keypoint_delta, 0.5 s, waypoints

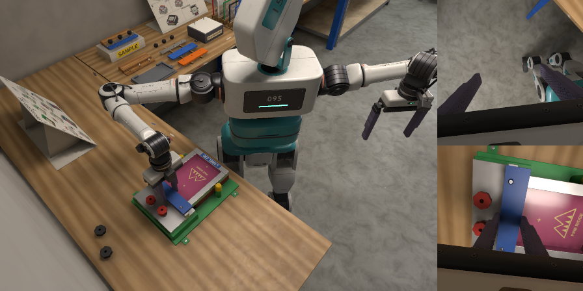R -198 937 601, 0 100 0, 68 0 73, 43. L 529 738 689, 0 100 0, -100 0 -7, 128. Base. Camera 1026, -2 75 66, 100 2 0

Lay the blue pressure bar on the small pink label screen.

R500502500493499492508499508 L500499501 B500500500
